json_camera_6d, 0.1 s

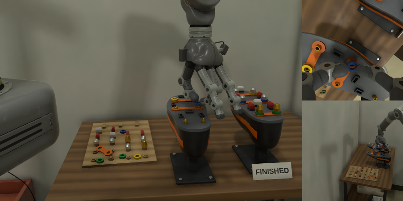R 133 5 832, 3 96 29, 53 23 -82, 14, tips 0 -20 158, 30 110 168, 0 17 161, -30 110 167. Base. Camera 427, -3 -95 -30
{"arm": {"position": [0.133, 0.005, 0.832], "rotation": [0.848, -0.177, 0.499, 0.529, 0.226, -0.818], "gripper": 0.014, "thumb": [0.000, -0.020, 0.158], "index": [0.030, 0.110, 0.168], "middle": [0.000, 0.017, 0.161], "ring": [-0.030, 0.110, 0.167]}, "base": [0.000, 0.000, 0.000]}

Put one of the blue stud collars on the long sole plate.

{"arm": {"position": [0.133, 0.009, 0.833], "rotation": [0.848, -0.177, 0.500, 0.530, 0.242, -0.813], "gripper": 0.000, "thumb": [0.000, -0.018, 0.157], "index": [0.030, 0.111, 0.167], "middle": [0.000, 0.013, 0.159], "ring": [-0.030, 0.110, 0.167]}, "base": [0.000, 0.000, 0.000]}
